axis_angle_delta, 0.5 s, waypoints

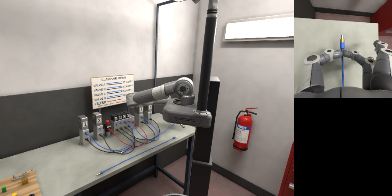R 137 -466 54, -38 -35 -86, -81 58 12, 0, tips 0 -13 159, 30 98 175, 0 8 162, -30 97 176. Base. Camera -36 1106 720, 29 -92 -27, -95 -30 2

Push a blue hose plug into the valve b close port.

position: -3.3 -5.5 0.7; rotation: 0.07 0.08 0.99 1.2; thumb: 0.0 1.1 -0.7; index: 0.0 -0.3 0.2; middle: 0.0 -2.0 -1.3; ring: 0.0 -0.2 0.1
base: 0.0 0.0 0.0
